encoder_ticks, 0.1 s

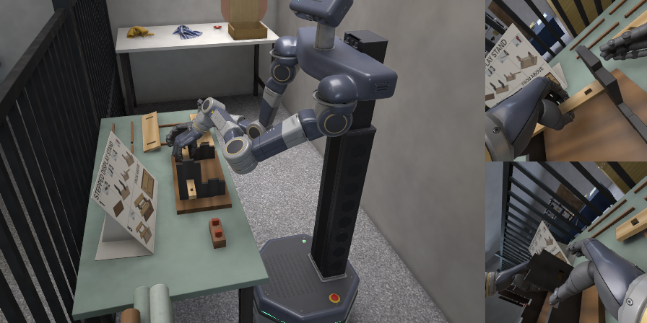R joints 34 22 16 59 85 -96 -8, 494 -288 108, 10 99 4, 100 -10 -1, 96, tips 15 -12 123, 21 106 124, 4 106 126, -13 106 122, -28 104 102. L joints -13 66 -77 71 26 -86 78, 496 -150 97, 1 1 -100, -100 4 0, 20, tips 15 -30 124, 20 -65 125, 4 -66 125, -12 -66 122, -28 -64 110. Torso joints 565. Base. Camera 592 1148 916, -20 -81 -55, -97 24 0
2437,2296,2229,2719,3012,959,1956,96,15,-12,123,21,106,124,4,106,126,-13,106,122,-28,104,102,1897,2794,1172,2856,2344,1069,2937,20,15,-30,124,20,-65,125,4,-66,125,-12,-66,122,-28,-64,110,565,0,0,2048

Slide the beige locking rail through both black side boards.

2437,2296,2229,2719,3012,959,1955,96,15,-12,123,21,106,124,4,106,126,-13,106,121,-28,104,103,1888,2795,1174,2847,2341,1074,2940,5,17,-57,114,20,-50,120,4,-58,122,-12,-61,120,-27,-63,110,565,0,0,2048
